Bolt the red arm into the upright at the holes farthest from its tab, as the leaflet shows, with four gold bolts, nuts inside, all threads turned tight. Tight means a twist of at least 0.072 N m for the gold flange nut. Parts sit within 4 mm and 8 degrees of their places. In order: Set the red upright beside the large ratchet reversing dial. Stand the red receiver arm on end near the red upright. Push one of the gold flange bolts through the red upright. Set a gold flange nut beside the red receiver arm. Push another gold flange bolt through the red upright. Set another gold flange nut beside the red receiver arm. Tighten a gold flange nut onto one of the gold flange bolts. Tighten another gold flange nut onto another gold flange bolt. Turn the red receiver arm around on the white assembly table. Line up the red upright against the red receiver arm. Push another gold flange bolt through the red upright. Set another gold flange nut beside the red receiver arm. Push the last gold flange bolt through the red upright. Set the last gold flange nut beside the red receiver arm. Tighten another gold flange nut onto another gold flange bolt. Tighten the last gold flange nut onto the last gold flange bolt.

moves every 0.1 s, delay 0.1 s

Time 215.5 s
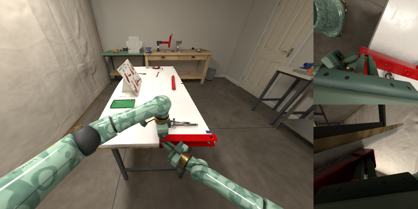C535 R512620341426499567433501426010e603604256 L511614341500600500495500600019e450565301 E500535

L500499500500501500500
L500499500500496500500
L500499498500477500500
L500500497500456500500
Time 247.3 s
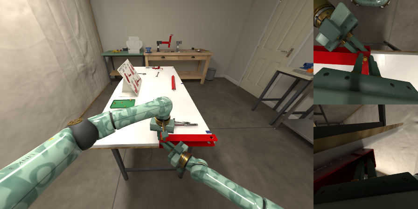C535 R512620341426499567433500426010e603604256 L512615339500600501400500506017e449559303 E500535

L502500500500469500500
L501499500500490499500
hold
hold
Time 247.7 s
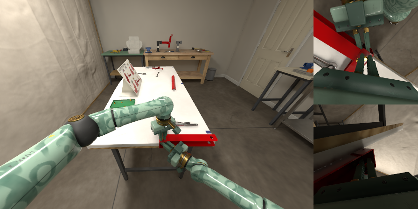C535 R512620341426499567433500426010e603604256 L513615340500600500409500458010e450557304 E500535

hold
L499499499501511500500
L499499499501522500500
L498499499500526500500
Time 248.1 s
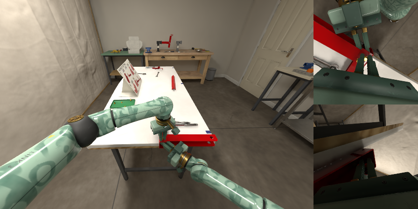C535 R512620341426499567433500426010e603604256 L513615340500600500405500468011e450557304 E500535

L498499499500524500500
L499499499500514500500
L499499499500505500500
hold
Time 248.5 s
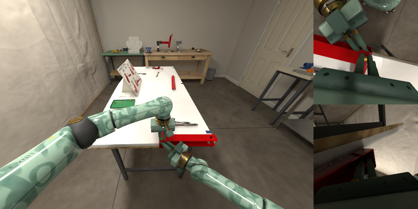C535 R512620341426499567433500426010e603604256 L512615339500600500400500495011e449559304 E500535

hold
L499499500500510501500
L499499500500521501500
L498499500500525500500
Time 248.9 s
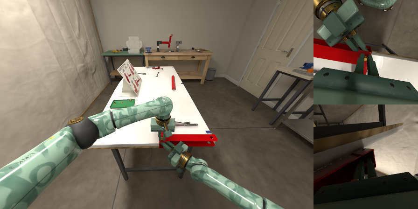C535 R512620341426499567433500426010e603604256 L512615339500600500400500507011e450559304 E500535

L499500500500523500500
L499500500500514500500
hold
hold
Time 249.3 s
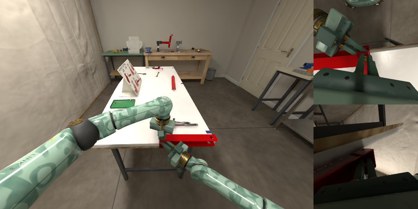C535 R512620341426499567433500426010e603604256 L512615340500600500406500534010e450560303 E500535

L499500500500510500500
L499500500500521500500
L499500500500525500500
L499500500500524500500
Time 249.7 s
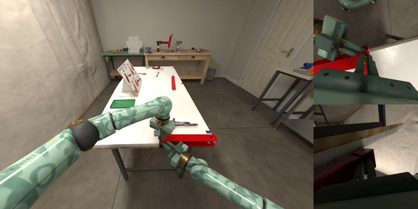C535 R512620341426499567433500426010e603604256 L512615340500600500414500552010e449561303 E500535

L499500500500515500500
hold
hold
L500500500500501500510
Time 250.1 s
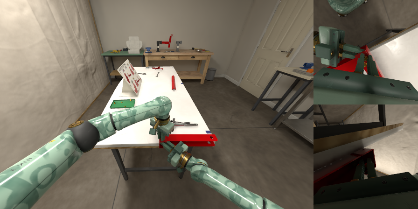C535 R512620341426499567433500426010e603604256 L511615340500600500425500566010e449562303 E500535

L500500500500501500507
hold
L500499499
hold
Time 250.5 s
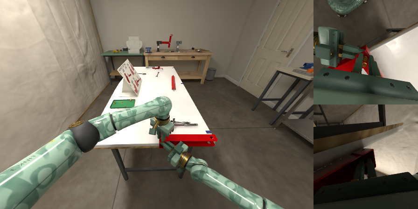C535 R512620341426499567433500426010e603604256 L511615340500600500425500567017e450562303 E500535

hold
hold
R500500500500500500510
R500500500500500500504
hold
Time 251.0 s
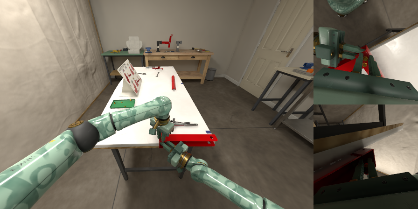C535 R512620341426498567433500426014e603604256 L511615340500600500425500567017e449562303 E500535

hold
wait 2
R499501500 L500493500500501500500
R500502499 L500486500500504500500
R505503495 L500479501500514500500
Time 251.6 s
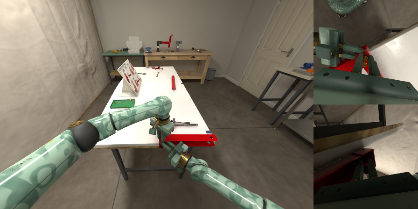C535 R512620341426498567433500426013e603604256 L511614340500600500426500567017e449561303 E500535

R512504489 L500476501500525500500
R521501481500501500500 L499477501501535501500e502495501
R526499477500504500500 L495480501502542502500
R526499483501511500500 L484486502505544506500
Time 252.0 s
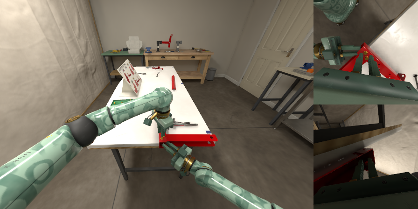C535 R517621336427499568432500427014e608602251 L511604340500600500454499589017e449557304 E500535

R523498492503517498500 L472491503508541509500
R519498497508518490500 L462495503510539512500
R515497500514515480500 L458496504512539513500e465512495
R509495500519509470500 L458497504513539513500e462518490
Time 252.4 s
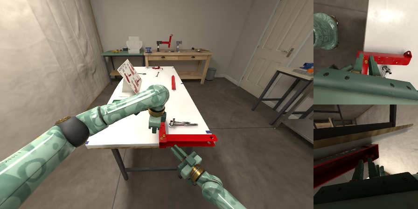C535 R528620332442499581419510442014e601610229 L500599342491599514517487598017e441558304 E500535

R504493500523504462500 L459497504513538513500e460520486
R502492500524501459500 L459496504513538513500e459522482
R502492499524500459500 L459497504513539513500e457524476
R502493499524500459500 L460496504513538513500e455522471
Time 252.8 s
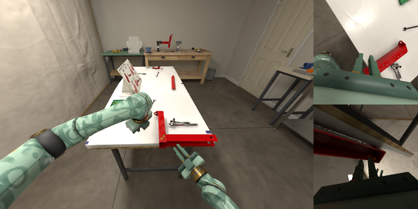C535 R531618332448499585436567462014e595613223 L482598343489591540572480567017e423567297 E500535

R501492499524500459500 L461496503513538513500e452515466
R501492500524500459500 L463496503513538513500
R502492500524500460500 L465495503513536512500
R502493499524500459500 L473496502510528510500
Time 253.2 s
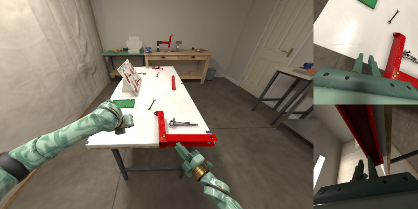C535 R531614332448500585492600495014e597612223 L465596344502580560599489512017e402574282 E500535

R502493499524500459500 L482497501507518506500
R502493499524500459500 L492499500503509503500
R502493499524500459500 L498499500501503501500
R502492500524500459500
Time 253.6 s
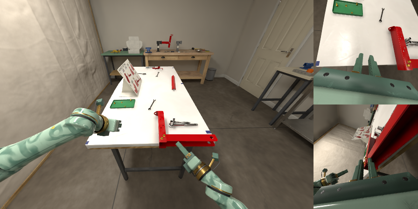C535 R532611332448501585552580530014e601610225 L456595345513574566598500481017e390571272 E500535

R503492500523500460500
R505492502517500463500e523487516
R508489505510501467500
R515487512497504475500
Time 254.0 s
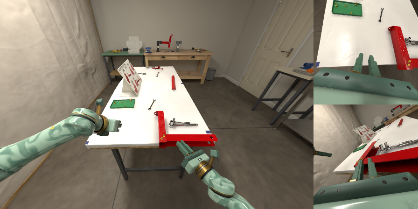C535 R534608332449504586584523549014e608607230 L456595345513574566598500481017e390571272 E500535

R523486517483507482500
R526486518475509487500
R526486517472510489500
R526485516471511489500e499475548
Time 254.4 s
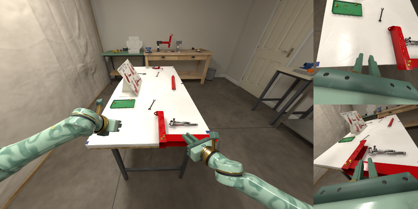C535 R542602339462533586592503539014e622591251 L456595345513574566598500481017e390571272 E500535

R526484515471511489500
R519486511477508492500
R513489507484505495500
R507494503492503498500
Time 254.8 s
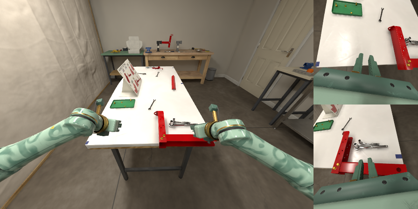C535 R553596345482569570597500525014e620580270 L456595345513574566598500481017e390571271 E500535

hold
R500500500499501500500
hold
hold
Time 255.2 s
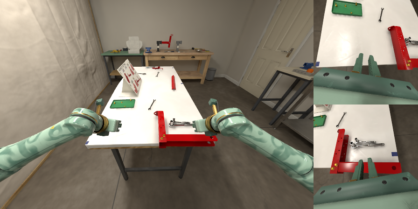C535 R554595346485574565598500522014e619578273 L456595345513574566598500481017e390571272 E500535

hold
R496501498503504505540 L490499496500498500500
R492504496507508512540 L478499492500494500500
R488507492511514520540 L464499486500490500500
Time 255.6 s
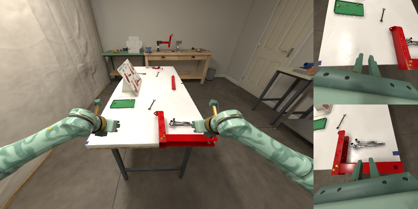C535 R553595346484572568598505518035e619579272 L453595344511574566599500484017e388571270 E500535

R486509489514519527525 L452498482500487500500
R484509488516521530500e483543461 L445498480500485500500
R483509488517522531500 L443498480500484500500
R484510488517522531500 L443498480499484500500
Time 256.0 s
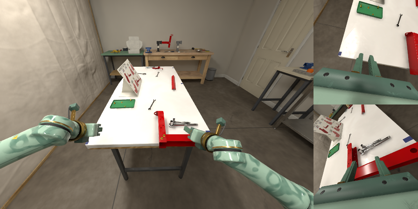C535 R547599342481549585590543495054e616593260 L432594336498574567600500504017e378564257 E500535

R486510487517522531500 L443497480499484500500
R487510486517522531500 L443497479500484501500
R486510485517522531500 L443498479500484501500
R487511484517522530500e439522457 L443498479500484500500
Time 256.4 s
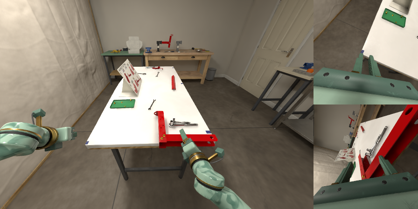C535 R541604336496520598555582485075e598611239 L407593327481574564596500528017e369548240 E500535

R488512484516522530500e439513464 L443497479500484500500
R488511486515520528500e444506474 L445497478499485500500
R490512489513517524500 L448498479500486500500
R496520496508511515500 L460499484500488500500
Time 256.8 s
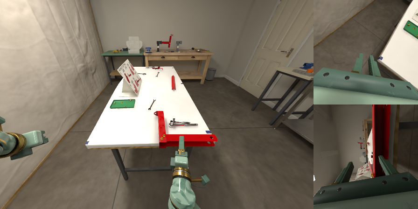C535 R537609330523502597511599495075e573618223 L382592317467574558587500550017e369530226 E500535

R500528503504505507500 L474499490499492501500
R503528507 L488499495
R503523506 L497499498500499500500
R502513503
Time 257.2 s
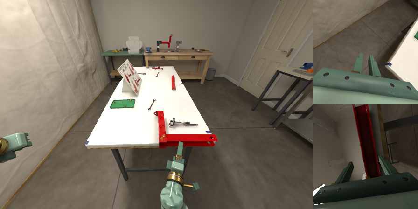C535 R537620331530499595501600501075e565618223 L373592313461574554581500558017e370524221 E500535

hold
hold
hold
R501499504
R503499510
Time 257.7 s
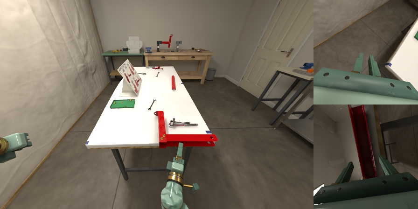C535 R537622332530499595501600501075e566618224 L373592313461574554581500558017e370524221 E500535

R505500516499500501500
R506500519
R506500516
R504499511
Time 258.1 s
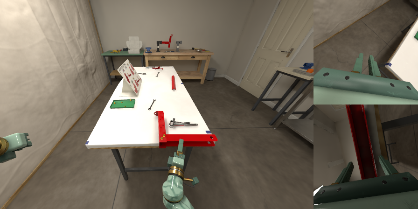C535 R539622338530500595500600500075e565618228 L373592313461574554581500558017e370524221 E500535

R502499505
R501499502
hold
hold
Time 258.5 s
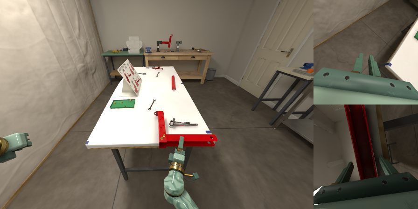C535 R540622341530500595500600500075e565618231 L373592313461574554581500558017e370524221 E500535

hold
R500500499500500500460
R500500499500500500460
R500499499500500500460
R500499500500500500490
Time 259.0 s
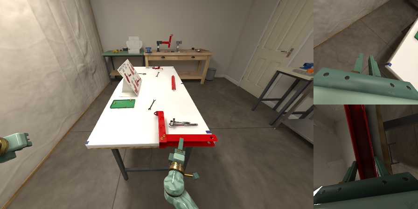C535 R540622341530500595500600500049e565618231 L373592313461574554581500558017e370524221 E500535

R500499500500500500490
R501499500500500500490
hold
hold
L500499500
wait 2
R500497499500500497500
R500493499500500495500
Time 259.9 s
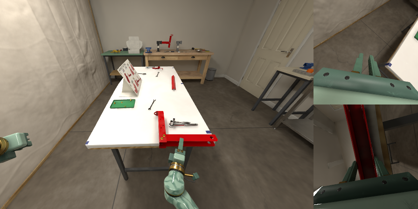C535 R540622341530501595499600500049e566618231 L373592313461574554581500558017e370524221 E500535

R498488499500500491500
R497483499500500487500
R495479499499500485500
R493476499499500483500
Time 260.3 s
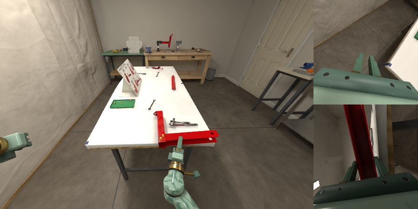C535 R539618341529497596514599499049e566618231 L373592313461574554581500558017e370523221 E500535

R491474499499500482500
R490474499500500482500
R489476499501500482500
R488478500501500482500e502500511
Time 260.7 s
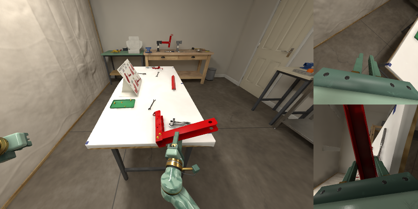C535 R534608341527491596541591497049e566618233 L373592313461574554581500558017e370523220 E500535

R486477499502500482500e502499512
R484476499502500481500e501499512
R483476499502500482500
R482477499502499482500
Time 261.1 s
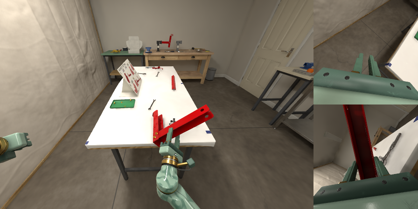C535 R528599341523484596566575497049e566617238 L373592313461575554581500558017e370523220 E500535

R480477499503499482500
R479479499503499481500
R478480499503499482500
R478482499503499483500
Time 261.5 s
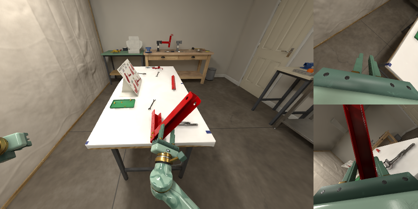C535 R519592341516479596585552498049e565617242 L373592313461574554581500558017e370523220 E500535

R477484499503499483500
R477486499503499483500
R476487499503499483500
R474489499503498482500
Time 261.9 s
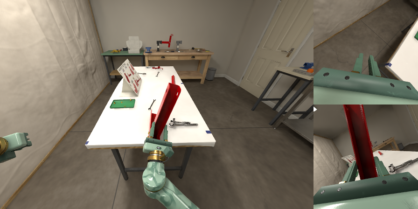C535 R508587341508475597596527499049e562616247 L373592313461574554581500558017e370523220 E500535

R474491498503498482500
R474493498503499483500
R475494498503499484500
R475496498503499484500
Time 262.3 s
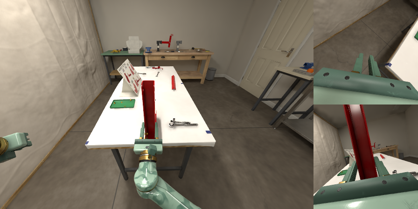C535 R497586341499474596600497500049e559614252 L373592313461575554581500558017e370523220 E500535

R474498498503499483500
R473500499502499482500
R475502499502499482500
R476504498503499483500
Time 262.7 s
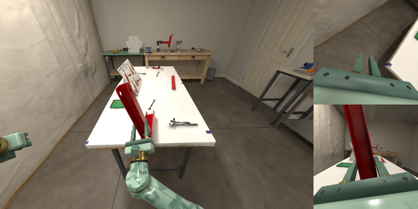C535 R485587340490475596595469502049e555612256 L373592313461575554581500558017e370523220 E500535

R478505498503499484500
R478506498502499483500
R478509498502499482500
R478511498503499482500
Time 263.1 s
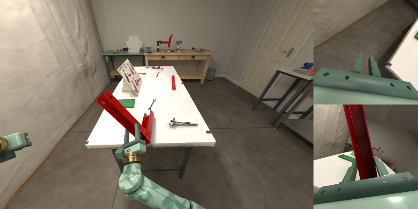C535 R475592340482479596582443503049e551610259 L373592313461575554581500558017e370523220 E500535

R480512498502499483500
R482512498502499483500
R483514498502499483500
R483514499502499481500
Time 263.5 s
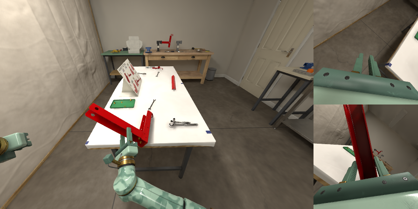C535 R466600339475485596562422504049e547608261 L373592313461575554581500558017e370523220 E500535

R484514499501499481500
R486512499501499483500
R488512499502499483500e494494507
R490513498502499483500e495492511
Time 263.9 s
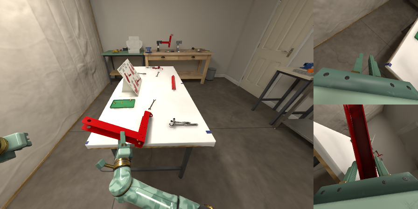C535 R459608339471494595535407505049e543606262 L373592313461575554581500558017e370523220 E500535

R492515498503499483500e496491512
R493515499503498483500e495493509
R495513499503498485500e496494508
R496509499503499489500e496493509
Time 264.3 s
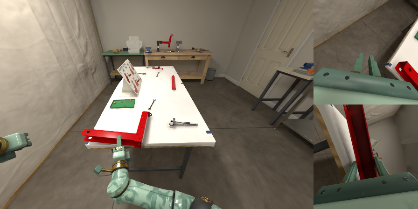C535 R455617339469503595508400506049e541603266 L373592313461575554581500558017e370524220 E500535

R498505499503499493500e497495506
R500501499503499495500e499498503
R500499498
R500497499
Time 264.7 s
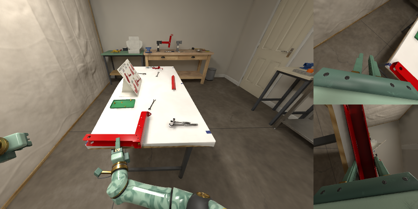C535 R454621339468505595497400505049e539601268 L373592313461575554581500558017e370524221 E500535

R500496499503499500500
R501496499504499500500
hold
hold
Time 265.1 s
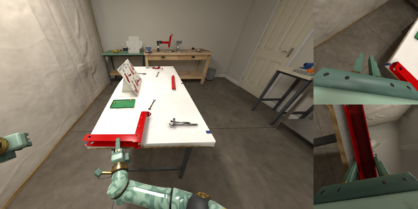C535 R454621339468504595498400504049e539601268 L373592313461575554581500558017e370524220 E500535

hold
R500495499
R500494499504500499500
R500493498
hold
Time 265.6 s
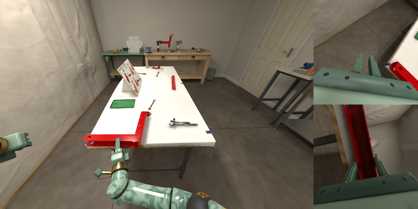C535 R454621339468505595498400504049e539601268 L373592313461575554581500558017e370524220 E500535

hold
hold
R501497499502500499514
hold
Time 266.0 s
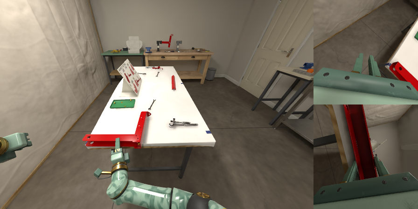C535 R454621339468505595498400504049e539601268 L373592313461575554581500558017e370524220 E500535

hold
hold
hold
hold
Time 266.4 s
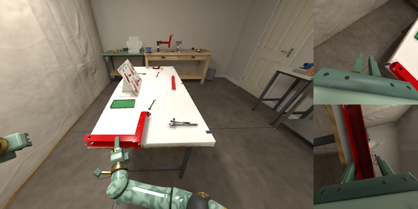C535 R454620339468504595497400503063e539601269 L373592313461574554581500558017e370524221 E500535

hold
hold
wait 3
R501500500
R501501501
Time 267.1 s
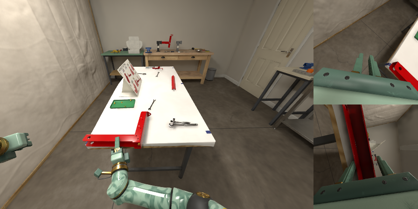C535 R454620339468503595497400503063e539601269 L373592313461574554581500558017e370524221 E500535

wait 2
R500499499
hold
Re500497505
R500499500e501490516
